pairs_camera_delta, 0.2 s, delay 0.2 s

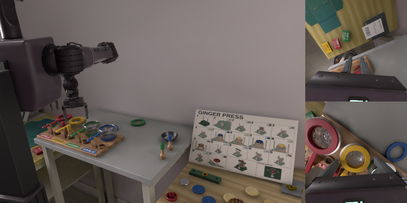R -450 97 1435, 7 94 33, 99 -11 11, 110. L -638 44 1572, 7 94 33, 88 -21 42, 24. Base. Camera 636, -7 -94 -33

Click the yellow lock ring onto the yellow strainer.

R: position x=+1 y=+9 z=+3 rotation rx=+0.3 ry=+0.0 rz=-0.3 grip=-26 | L: position x=+0 y=+0 z=+0 | base forward=+0 left=+0 turn_left=+0.0
